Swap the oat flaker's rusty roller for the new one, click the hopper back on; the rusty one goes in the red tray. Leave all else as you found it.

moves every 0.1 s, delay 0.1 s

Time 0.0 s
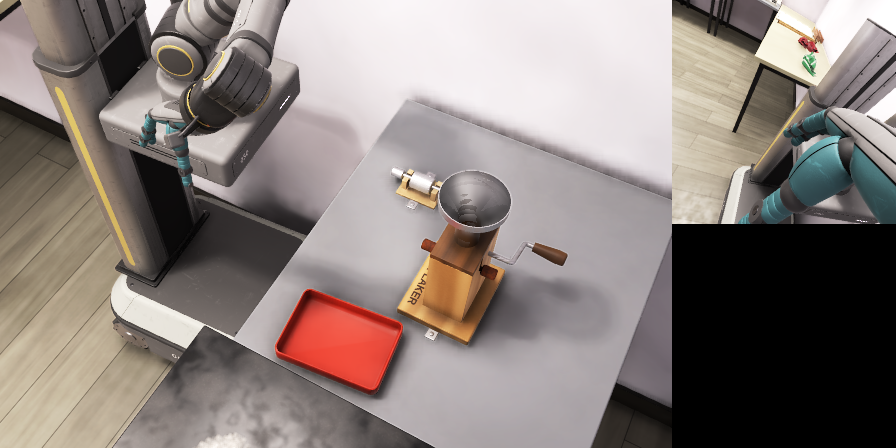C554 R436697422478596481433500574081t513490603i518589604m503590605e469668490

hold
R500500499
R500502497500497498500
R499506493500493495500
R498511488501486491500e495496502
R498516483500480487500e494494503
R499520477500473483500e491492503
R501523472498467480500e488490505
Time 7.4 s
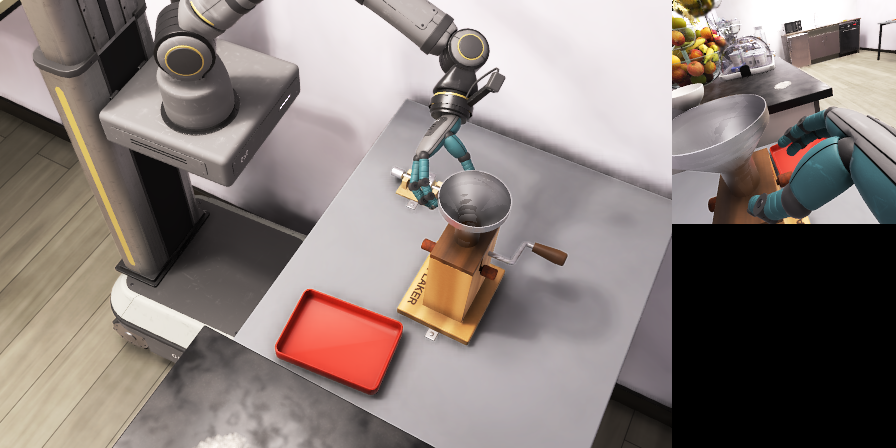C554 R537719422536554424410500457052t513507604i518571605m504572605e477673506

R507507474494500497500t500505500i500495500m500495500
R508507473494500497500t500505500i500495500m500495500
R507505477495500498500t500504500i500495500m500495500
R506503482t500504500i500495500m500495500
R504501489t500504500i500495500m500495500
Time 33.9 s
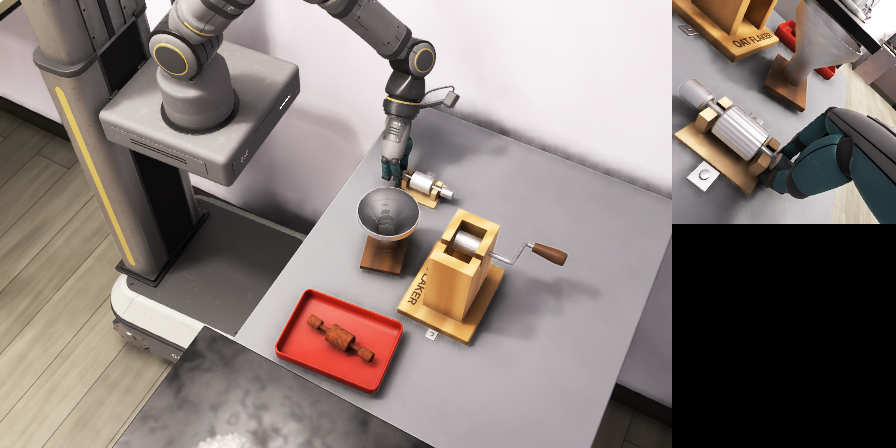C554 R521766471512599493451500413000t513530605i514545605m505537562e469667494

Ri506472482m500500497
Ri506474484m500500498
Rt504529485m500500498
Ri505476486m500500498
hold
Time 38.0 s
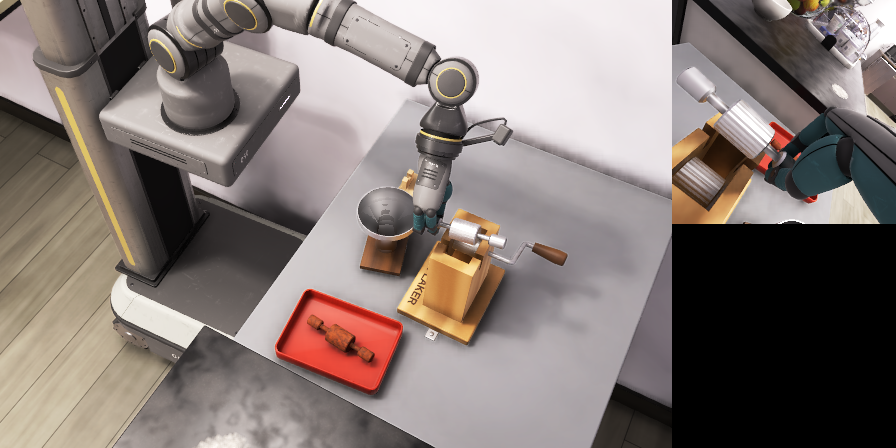C554 R530726413512599493451500413000t513533603i515541604m506538559e466672478

R500500499
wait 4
R500500501
hold
hold
R500499500
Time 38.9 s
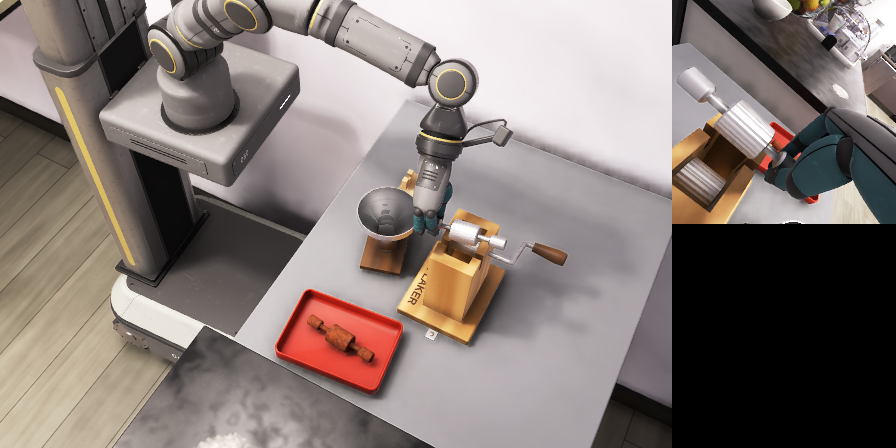C554 R530727413512599493451500413000t513533603i515541604m506538559e466672478

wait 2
R500501499501501501500
R500503499501502502500
R500505499502503503500
R500506500502503503500
R500507500503503504500
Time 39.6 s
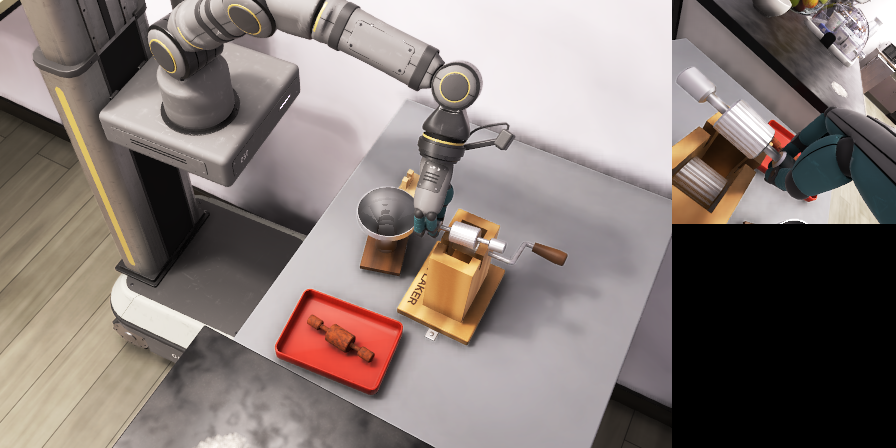C554 R530728413509600495449500414000t513533603i515541604m506538559e468674477

R500508500503502504500
R500509499502502504500
R500509499
R499508499501501502500
R499506500501501502500
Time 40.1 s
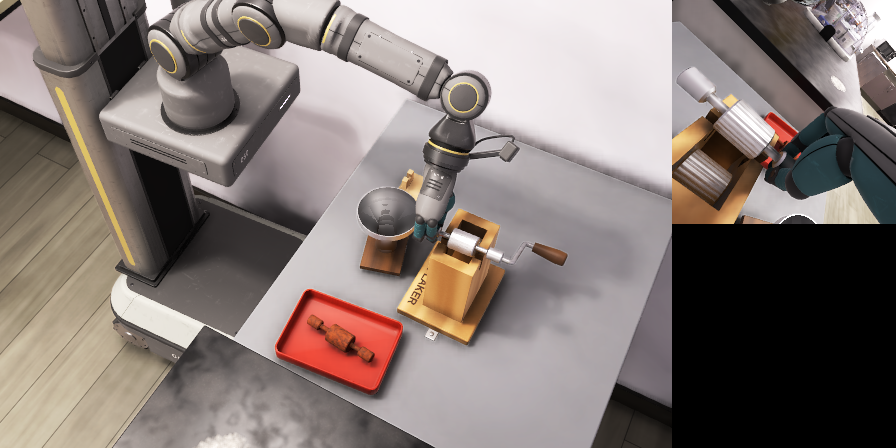C554 R530732413504600497447500415000t513533603i515541604m506538559e470677476

R498506500501500502500
R499507500501500502500
R499510500
R500514500501500501500
R500516500
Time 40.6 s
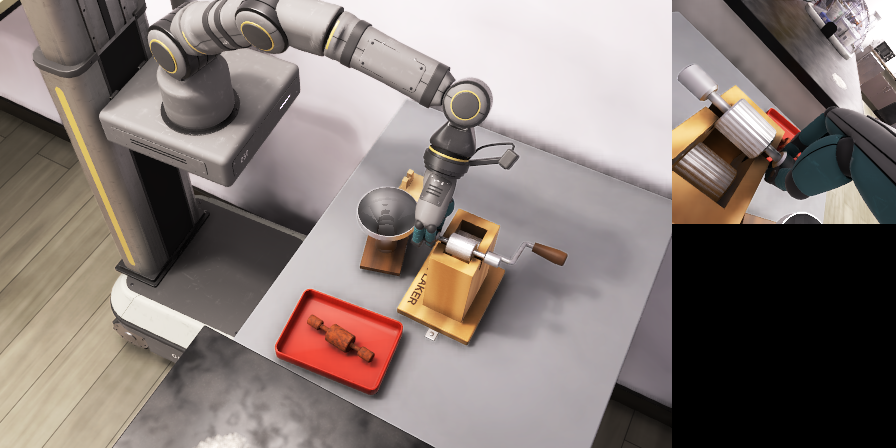C554 R529735413502600499447500415000t513533604i515541604m506538560e471679475

R500518500
R500516500e504503502
R499514500
hold
hold
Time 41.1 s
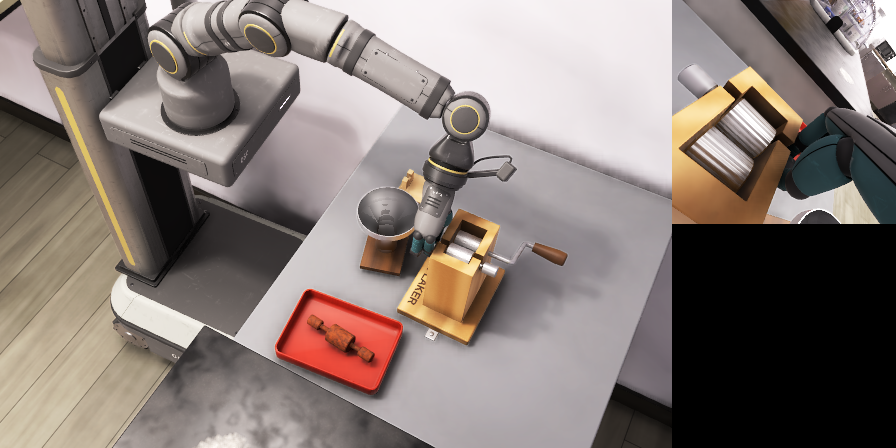C554 R529741413501600499447500415000t513533604i515541604m506538560e473680475

hold
hold
Rt503522490i504481490m500499500
Rt501508497i501493497
R500498499t500499500i500501500m500501501
Rt500499499i500502500
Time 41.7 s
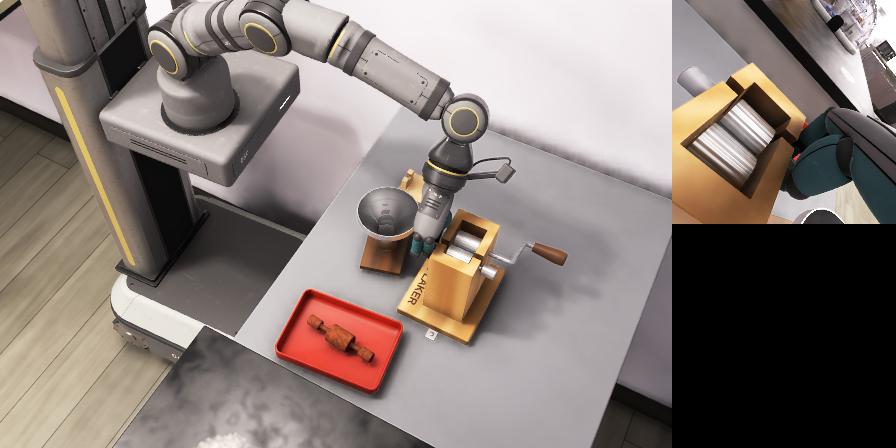C554 R529741413501600499447500415000t512531604i514541604m506538559e473680475

R500497499t500499500i500502500
R500497500t500499500i500502500m500500501
Rt500495500i499507500m500499501
R500496500t501488500i499516500m500498501
R499490501t501480500i499524500m500498502
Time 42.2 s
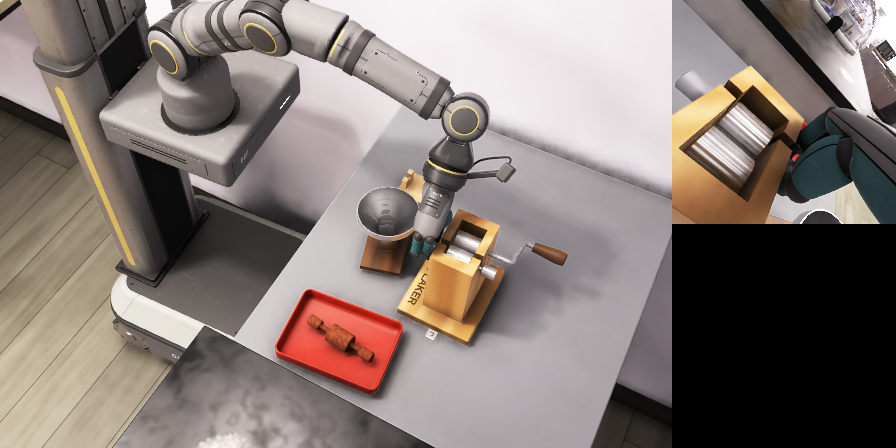C554 R529741413502600499447500415003t512527604i514547604m506538561e472680475

R496481502t500480500i499522500m500499501
R488471510498501498500t500481500i500519500
R479465520496503496500t500483501i500516501
R470471533493506492500t500485500i500514501m499500501
R463482544490509488500t500487499i500511500
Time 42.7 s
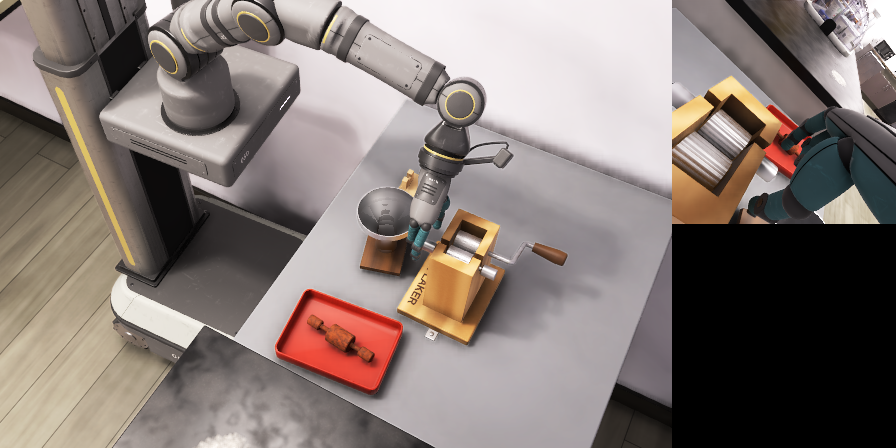C554 R525731418505600495445499417050t513497605i513581606m506537562e466671480

R459493551488510485500i500508498
R457499554486511484500
R456501554486512483500
R457503553486512483500
R462508548486511483500
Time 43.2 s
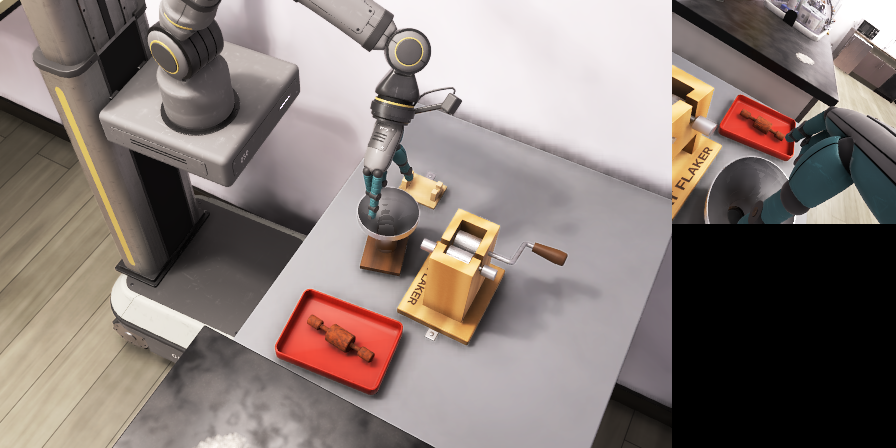C554 R511729435522595478434498425059t513490603i513586605m505537563e447655497

R468514541485510483500
R477522531484508483500
R485530520484506482500
R495538509483504482500
R502545500483502483500
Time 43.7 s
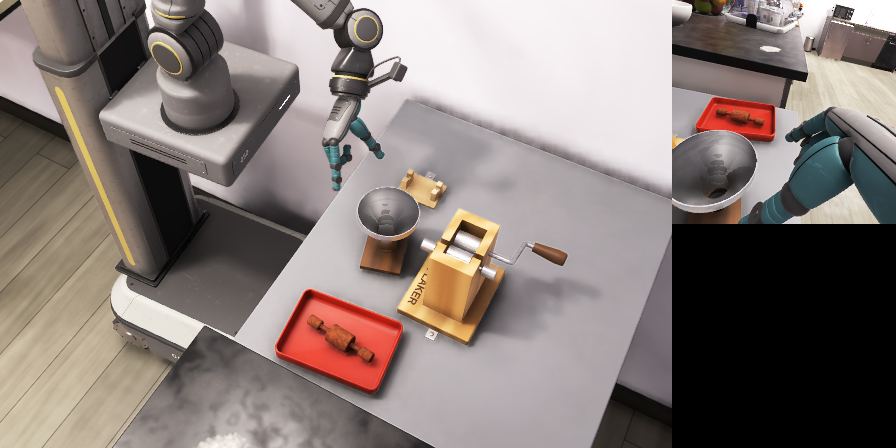C554 R501735448539581455426499433060t513489603i513586605m505537563e441653503

R507549494483501483500
R510548491485500484500
R509540492488500487500
R507530493491500490500
R504518495
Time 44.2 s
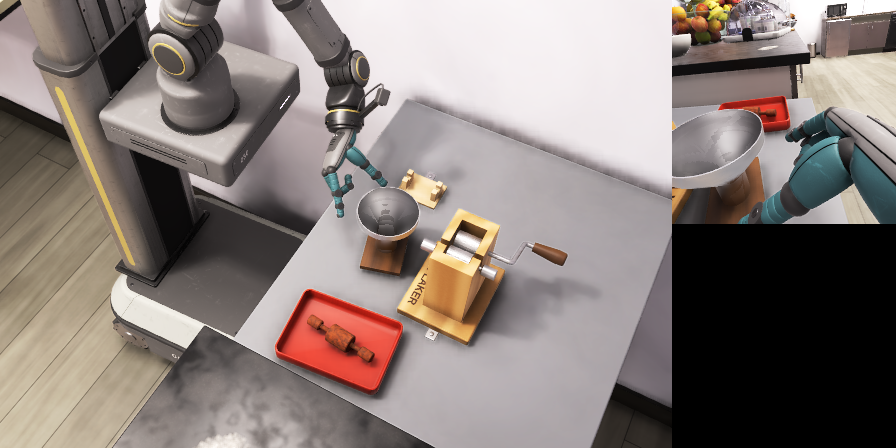C554 R504752445552561440424499434060t513489603i513586605m505537563e459660495

R502509497
hold
hold
hold
hold
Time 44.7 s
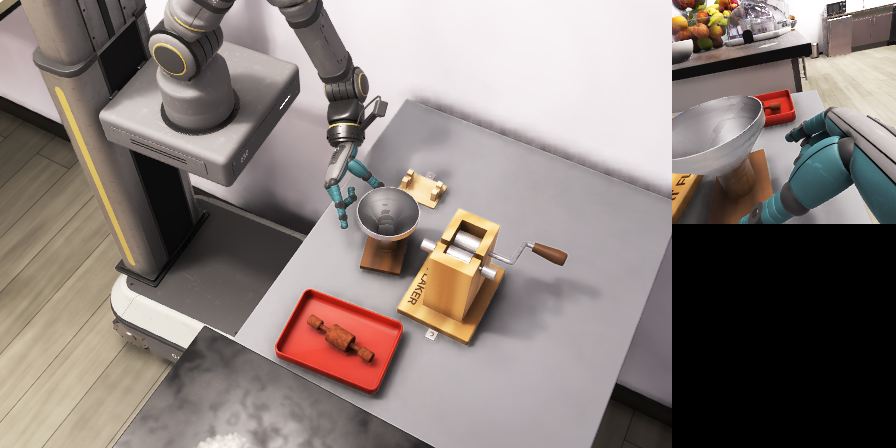C554 R504755444554556438424500435060t513489603i513586605m505537563e462662494

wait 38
Ri501503499m500500507
Ri503503499m499506524
Ri504503499m499529539
Ri504503499m499546534
Rm499543519
Rm500528505
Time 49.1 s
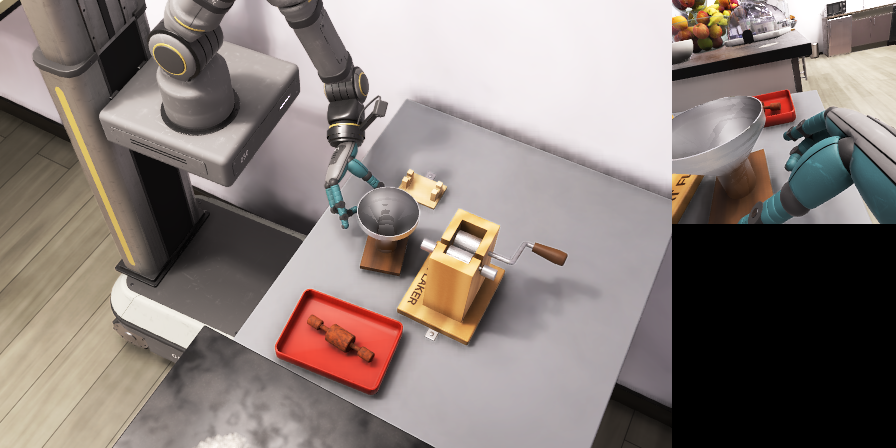C554 R504755444554556438424500435075t513489603i517586605m503568604e461662494

Rm500515500
Ri500503499
hold
Rm500501500
hold
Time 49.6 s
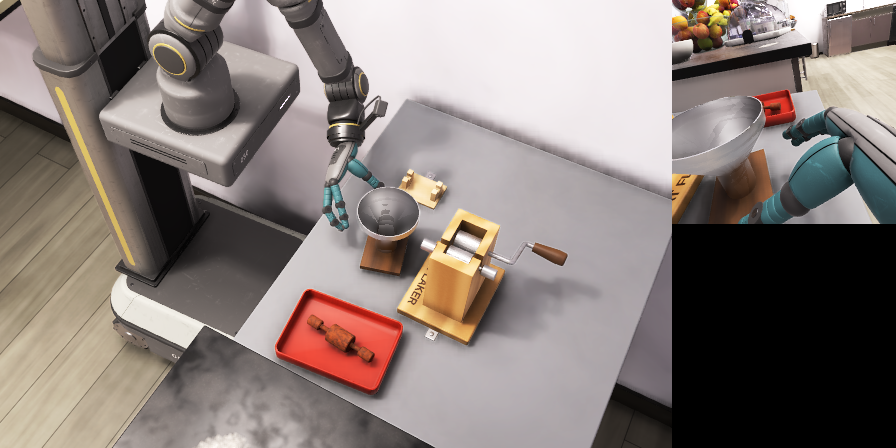C554 R504755444554556438424500435081t513489603i517588605m503590605e461662494

R501501498499500499500t500509501i500496500m500495500
R503503495t500510501i500495500m500494500
R507506491497500498500i500496500
R511509486496500497500t500506500m500494500
R514512482495500496500t500506500m500494500
R516513479495500495500t500507500m500494500
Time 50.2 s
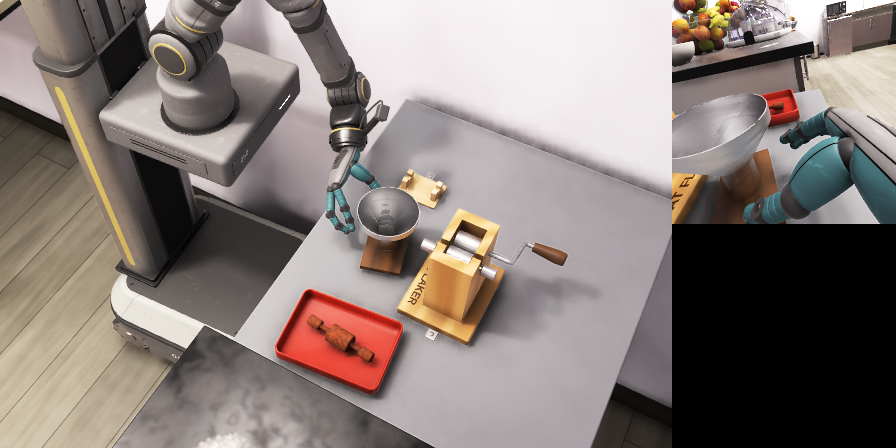C554 R507757441556552435424500435066t513501604i517579607m503581605e466665492

R515513479495499495500t500507500i501508498m500494500
R513509482t500507500m500495500
R510505487t500506500m500495500
R506502492t500505500i500503499m500495500
Rt500505500m500495500
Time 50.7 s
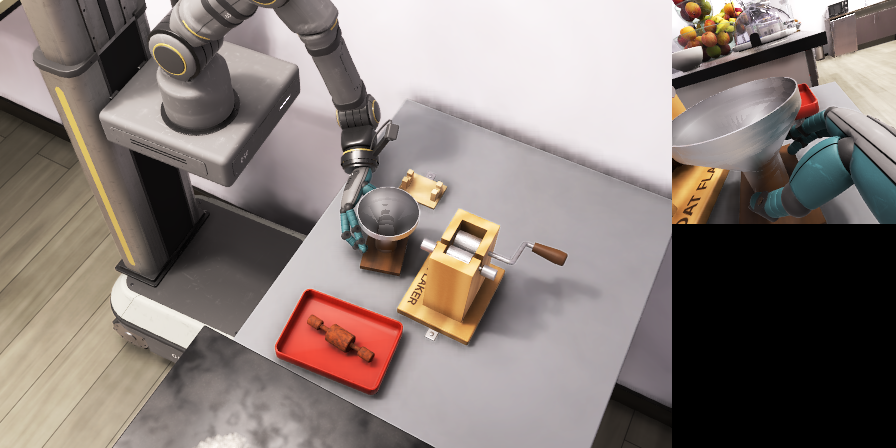C554 R512760434558547434425500434057t513510604i518587605m503573605e471670489

Rm500495500
R501500499t500503500m500495500
Rt500503500m500495500
Rm500495500
Rt500502500m500495500
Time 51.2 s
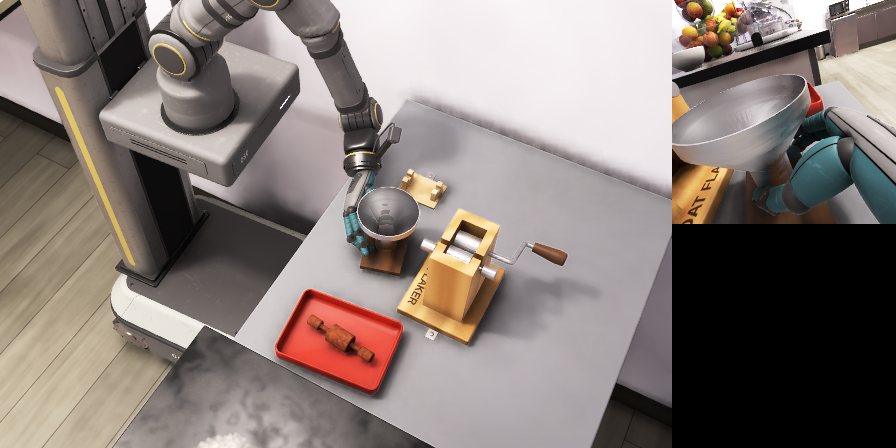C554 R513760434558547434425500434050t513514604i518587605m503566605e471670489

Rt500497500m500495500
Rt500497500m500495500
Rm500495500
Rm500501500
Rt500504500i500497501m500500499
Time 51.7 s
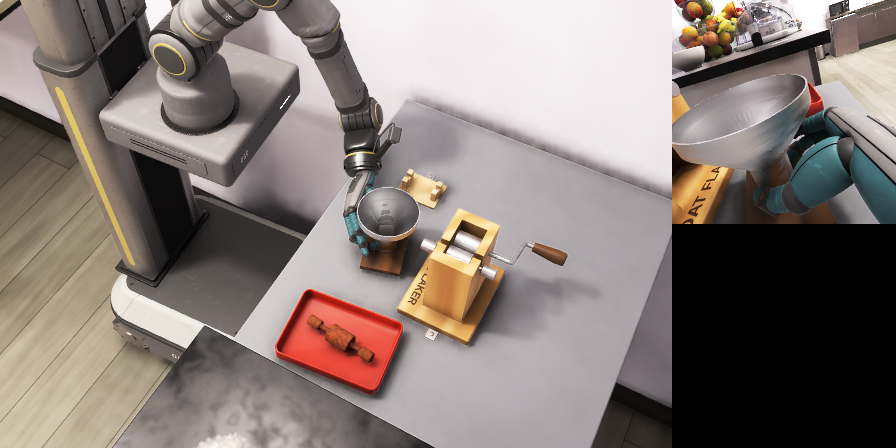C554 R513760434558547434425500434048t513512604i518587605m503560605e471670489

Rt500509499i500494501m500499499
Rt501513498i500491502m500497499
hold
Ri500495501m500494499
Rm500493499
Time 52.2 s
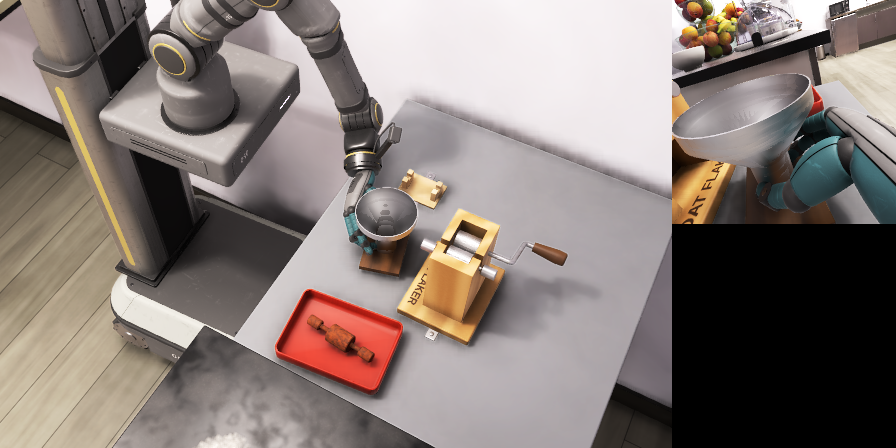C554 R513760434558547434425500434038t513519604i518578607m503562605e471670489

Rt500506499
R500498499i500499500m500493498
R500492499t499507499i500499500m500493498
R499482499
R499466500t499508499i500499500m501492498
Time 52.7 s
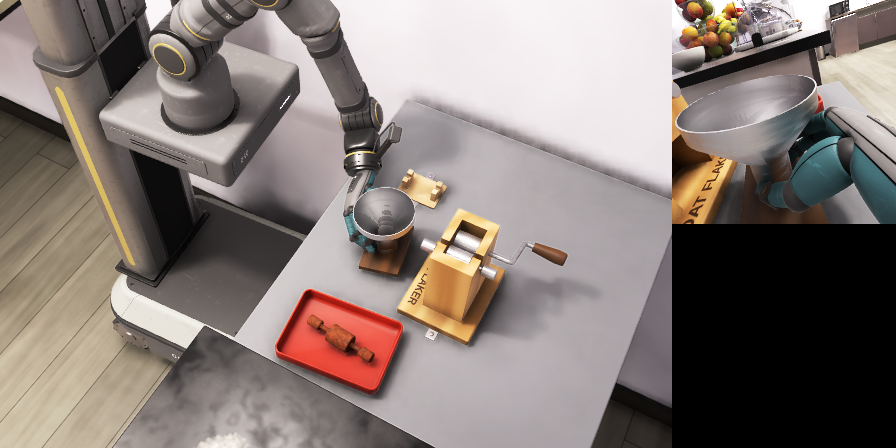C554 R513759434558547434425500434037t513519604i518576607m503561605e470669489

R500450500
R500437499i500499500
R501430498499501500500t501507498m500495499
R504427495499502500500t501505498i500498499m500498500
R511428491499504500500t500494502i500508498m500503502
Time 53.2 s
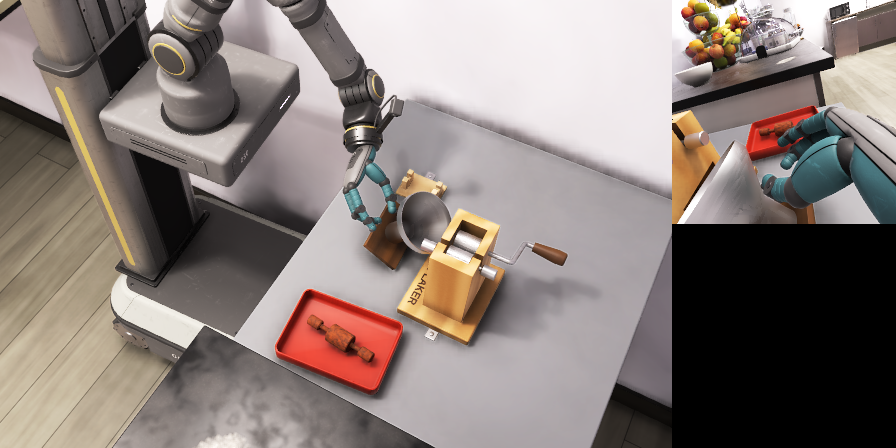C554 R513739434558547434425500434024t513527602i518575607m504553603e455658496

R514443489500505500500t499496502i500504498m500498501
Rt499497502i500501498m500498501
R507484495t500502501i500497500m500496501
Ri500495500m500496500
Rt500503500i500494500m500495500
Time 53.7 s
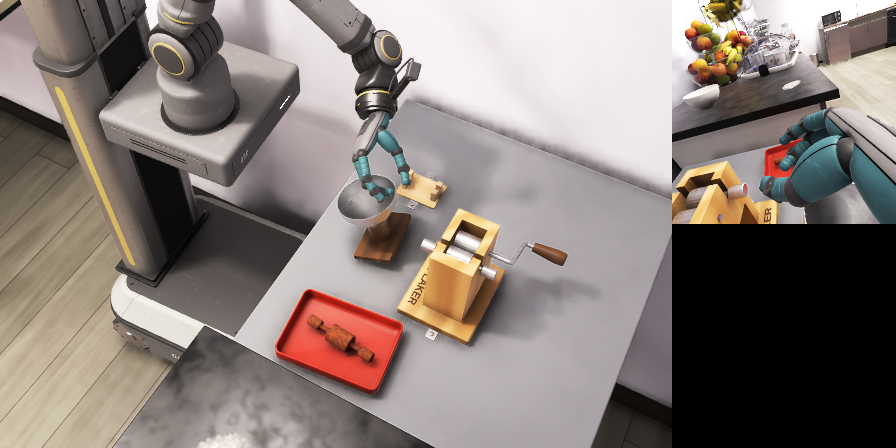C554 R516722431555547431422500438026t513525604i518576605m504551605e450656498

Rt500504500i500496500m500495500
Rt500504500i500495500m500495500
Ri500495500m500495500
Rt500504500i500495500m500495500
Rt500504500i500495500
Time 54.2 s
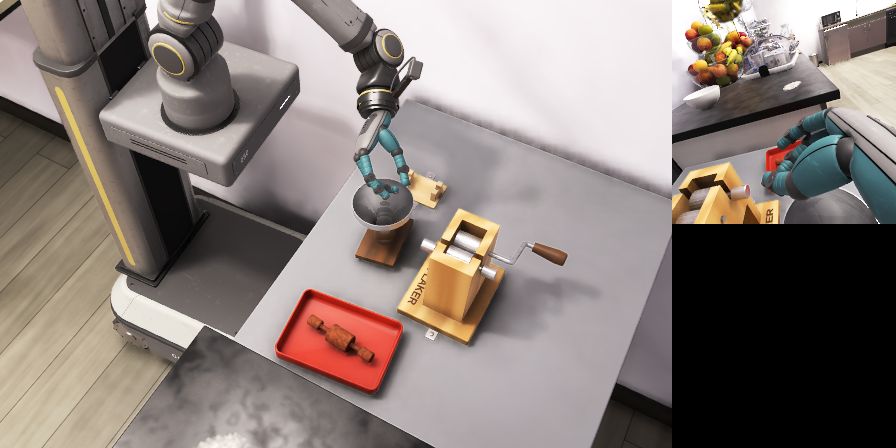C554 R517722431555547431422500438014t513529605i518568605m504544605e450656498

Rt500504500i500495500
Rt500504500i500495500
Rt500505500i500495500
Ri500495500
Ri500495500
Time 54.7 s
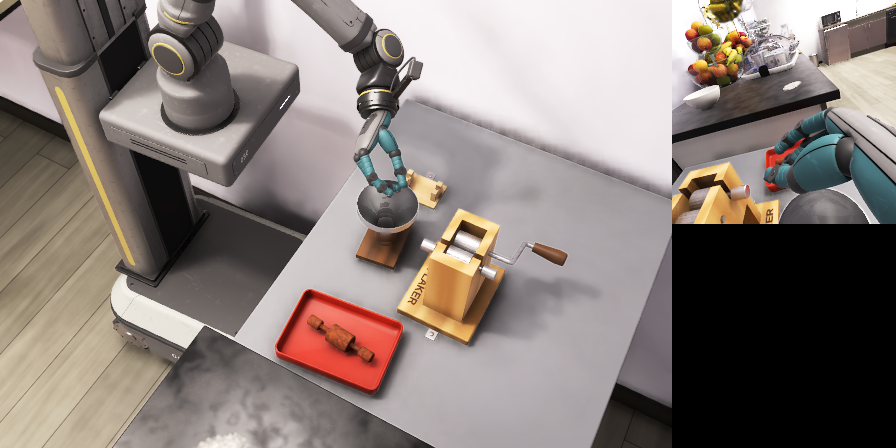C554 R517722431555547431422500438004t513535605i518561605m504542606e450656498

R499500501t500492500i500491500m500507499
R496502505501500501500t500487499i500499500m500518501
R491504513502501502500t500481499i500506500m500519500
R484508524504501503500t500479500i500514500m500519500
R477512534505501504500t500479500i500517500m500517499
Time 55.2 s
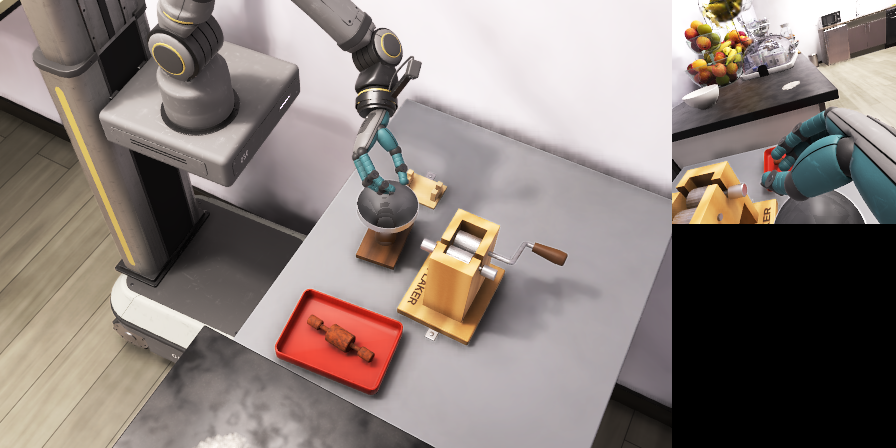C554 R515723433554548431422500438024t513522604i518559605m504558606e449655499

R471515542507501505500t500482500i500516500m500517500
R468520546507502505500
R468527546507502506500m500507500
R474536538506502505500
R486547521503502503500
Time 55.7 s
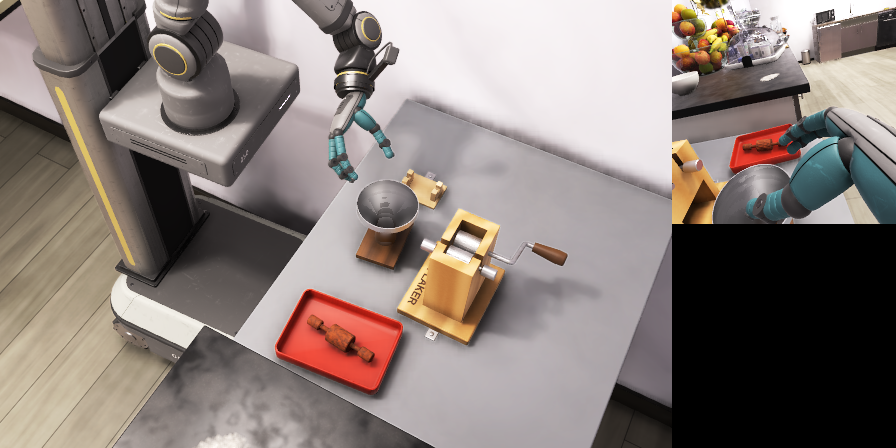C554 R504730450550557435421500439063t513502605i518577606m504577606e444653504

R498554504501501501500
R507556491499501499500
R510551486498500498500
R509540487
R507528490
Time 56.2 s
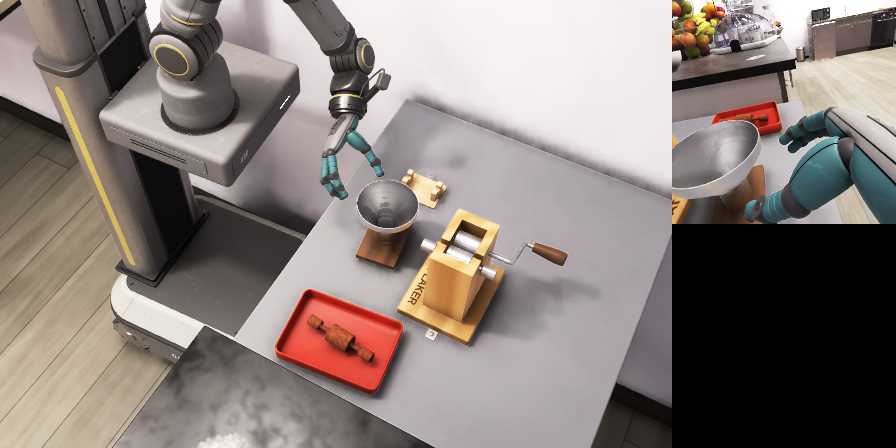C554 R504751450549557434420500441064t513501604i518577606m504578605e460661498

hold
hold
hold
hold
R500500499
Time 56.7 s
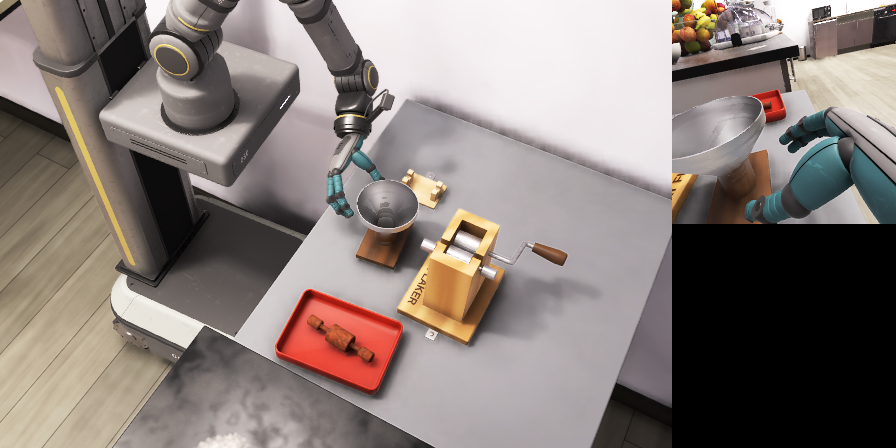C554 R505755449549556434420500440064t513501604i518577606m504578605e464663496

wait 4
R500499498
hold
hold
hold
R503503496499500499500t500502500i500499500m500499500
R505506491498500498500t500505500i500496500m500495500
R509510485496500497500t500505500
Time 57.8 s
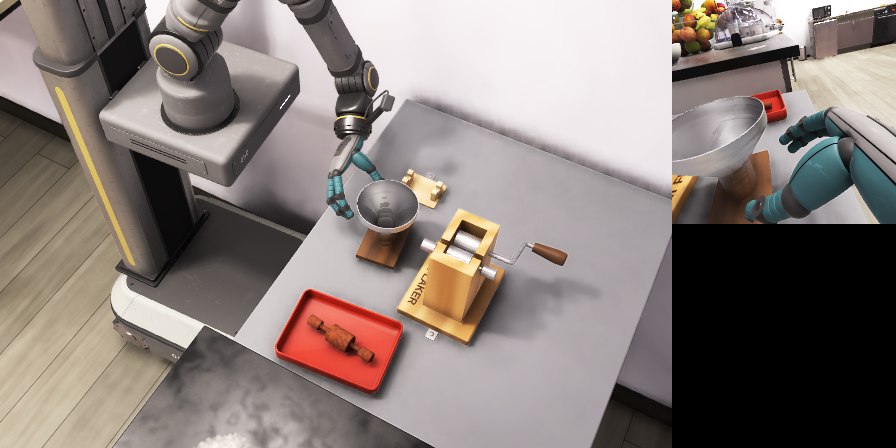C554 R506755447550555433420500440061t513503604i518576606m504576605e465664496

R512512481495500496500t500505500i500496500m500495500
R514513478494500496500t500505500i500496500m500495500
R514513478495500496500t499505500i500496500m500495500
R512510480496500497500t499505500i500496500m500495500
R510506484t500504500i500496500m500495500
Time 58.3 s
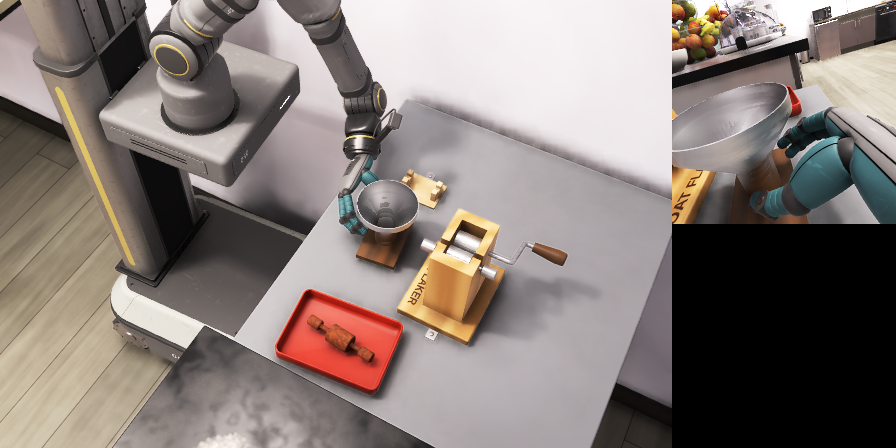C554 R511760440552548430420500441047t513510604i517570606m504569605e472670492

Rt500504500i500495500m500495500
Rt500504500i500495500m500495500
Rt500504500i500495500m500495500
Rt500504500i500494500m500495500
R500500499t500504500i500494500m500495500
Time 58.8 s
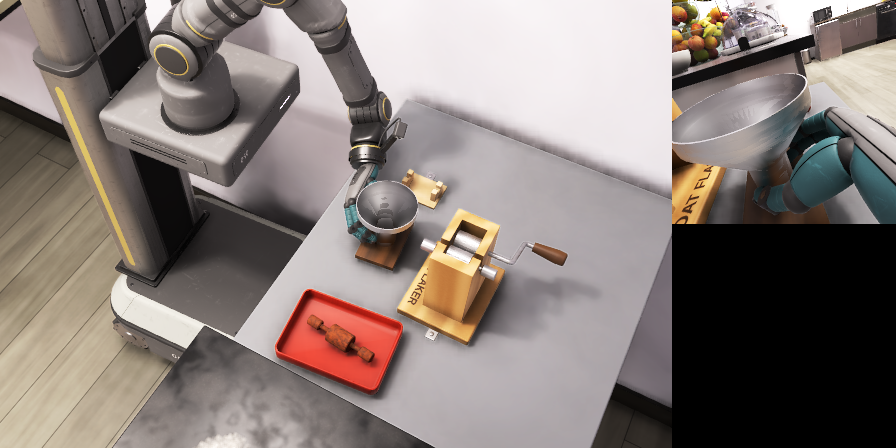C554 R512761437552547429420500440035t513515605i517563606m504561606e473671492

Rt500501500i500494500m500494500
Rt500502500i500498500m500499500
Rt501508499i500496499m500498499
Rt501514497i500494498m500498498
Rt501516497i500492498m500496498
Rt501516497i500491498m500495499
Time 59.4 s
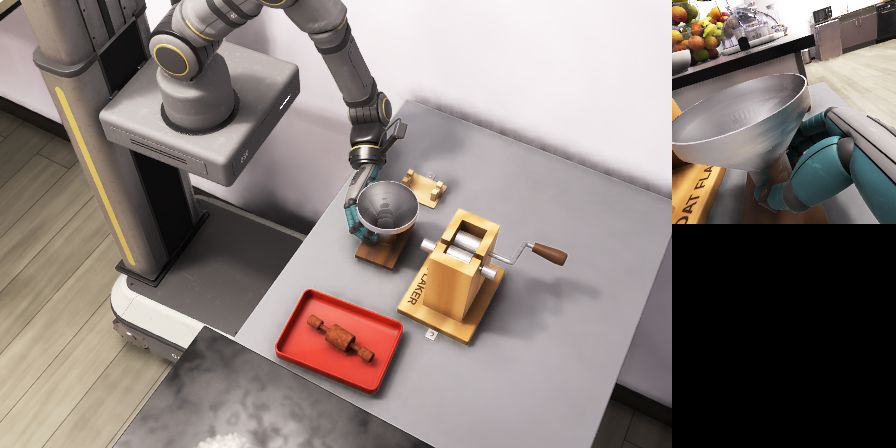C554 R512761437552547429420500440031t513516604i518560605m504559605e473671492

Rt501514497i500490498m500494499
R500498499
R500492499
R500483499
R500467500
R500452500
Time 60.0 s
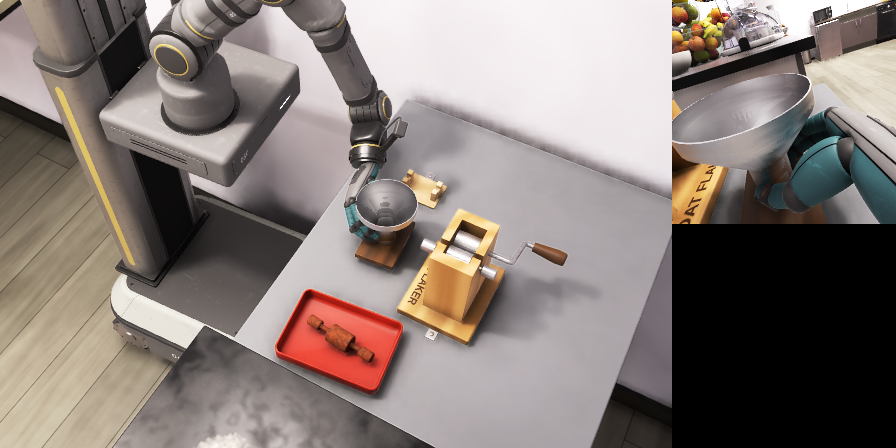C554 R512758437552547429420500440030t513516604i518559605m504559606e470669492

R500438500
R501429498
R504425495499501500500
R510425489
R520432480499503500500
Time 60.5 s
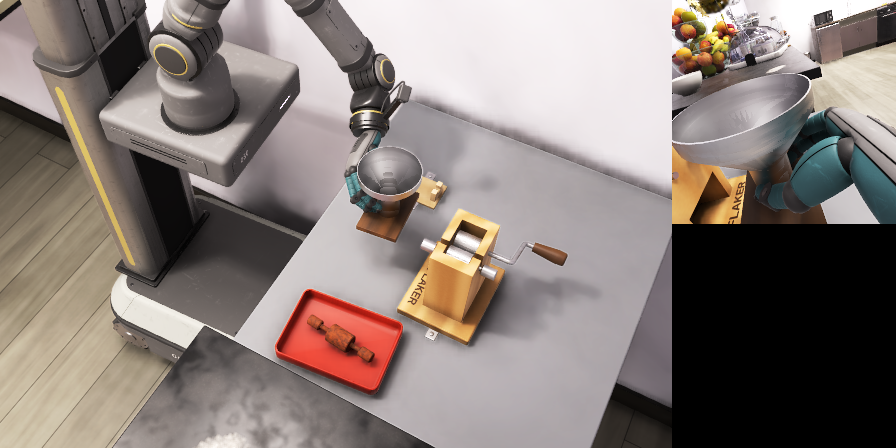C554 R514731436552547429419500441030t513516604i518559605m504559606e454658498

R531441471500505499500
R542457461500506499500
R549473454500507500500
R551490452499507500500
R549502454499506500500
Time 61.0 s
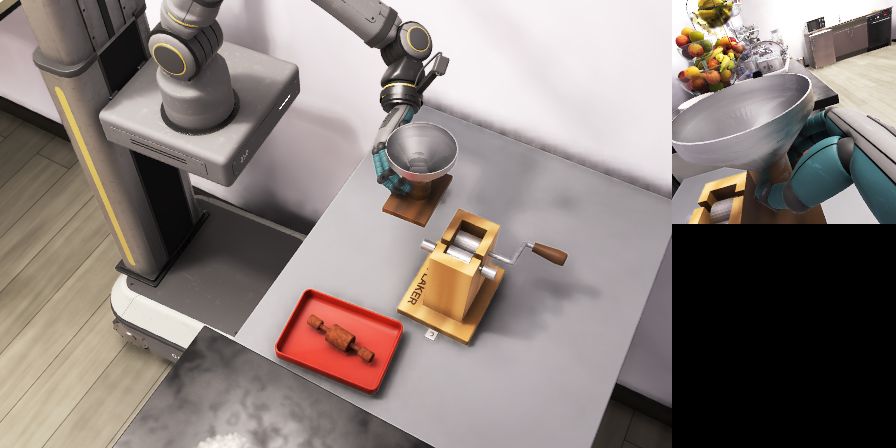C554 R527715424547548426416500446030t513516604i518559605m504559606e461662493

R539510462
R528513472500502499500
R516510483
R508506492
hold
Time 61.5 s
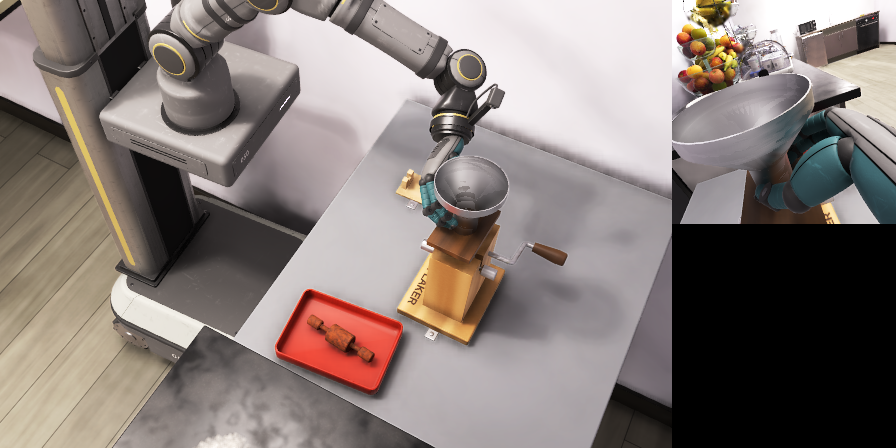C554 R539718412544547423413500451030t513516604i518559605m504559606e472672487

R501501499
hold
hold
R500501500501499501500
R500502500502499502500
R500503500504498502500
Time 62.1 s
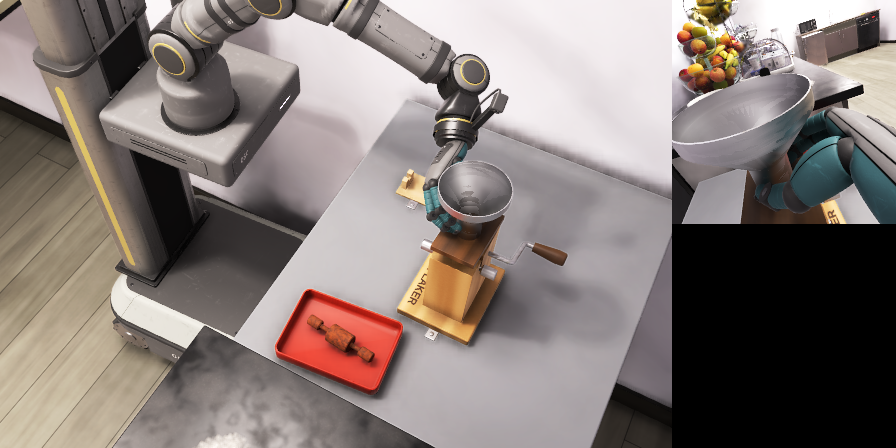C554 R540719412544548424413500450030t513516604i518559605m504559606e472673487

R500503500505498503500
R500503499506498503500
R500503499506498503500
R501503499506498503500
R501504500505498502500
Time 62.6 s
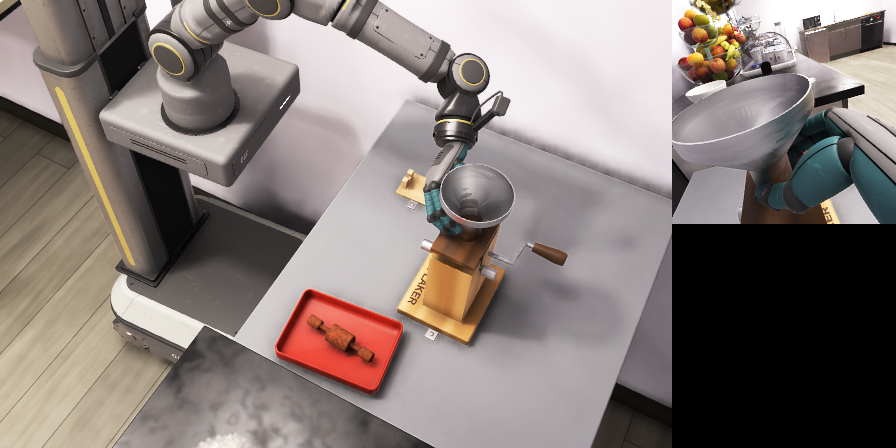C554 R540721412544554428415501448030t513516604i518559605m504559606e472672486

R500504500504499502500
R500504500
R499503498
R500502496500500500500
R499502497498500499500
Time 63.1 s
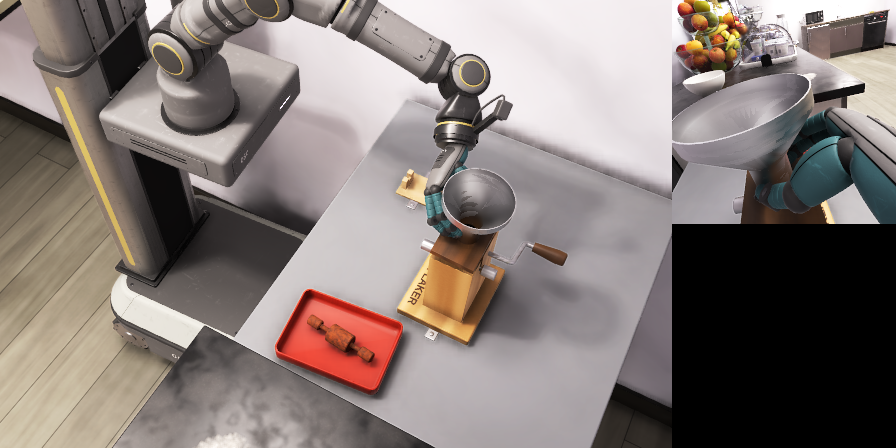C554 R540722412544558431415501447030t513516604i518559605m504559606e472673485

R499502498496500498500
R499503501494500497500
R499504502494500496500
R499504502495500497500
R499504502496500498500
